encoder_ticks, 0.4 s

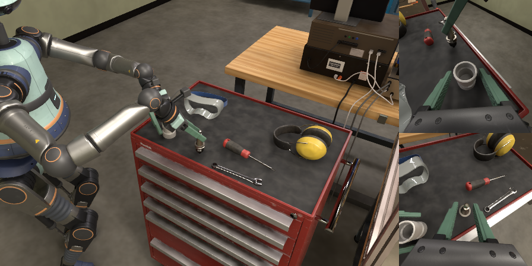R joints 71 53 -54 86 -115 69 15, 632 -323 190, 65 13 -75, 20 -98 1, 36. L joints 69 -4 -65 64 -110 51 -12, 547 -207 142, 28 -74 -61, -94 -35 1, 67. Torso joints 351. Camera 461 -1133 868, 16 76 -63, 98 -21 0
2854,2651,1429,3025,741,2832,2223,36,2837,2006,1306,2774,791,2628,1910,67,351

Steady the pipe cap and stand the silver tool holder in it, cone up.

2850,2646,1427,3018,737,2824,2221,36,2835,1994,1303,2755,791,2619,1901,67,351
